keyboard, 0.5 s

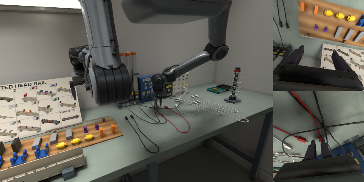R 138 394 914, 8 90 43, -98 0 18, 20. L -273 226 673, -10 97 23, -91 0 -42, 94. Base. Camera 428, -2 31 95, 100 5 0

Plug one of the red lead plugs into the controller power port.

R> a5 f15 w1
